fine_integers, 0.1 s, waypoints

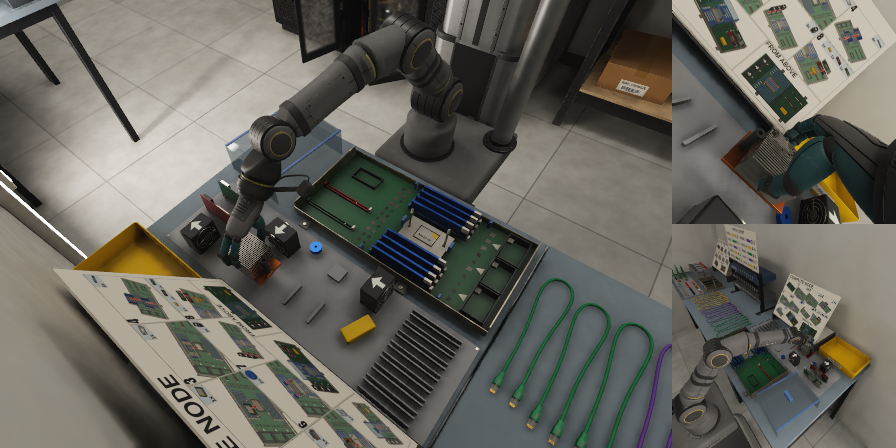R 657 -44 80, 13 1 -99, 99 6 13, 53, tips 13 7 105, 17 72 105, 3 73 105. Base. Camera 823 341 684, -42 -40 -81, -63 77 -5
65668,-4438,7988,20939,22148,1491,5257,1294,733,10469,1713,7234,10537,306,7265,10512,0,0,0

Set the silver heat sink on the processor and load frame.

63133,-2360,12602,21037,22049,1514,3814,1482,3577,9937,1683,5473,10341,335,6216,10330,-7,-5,0
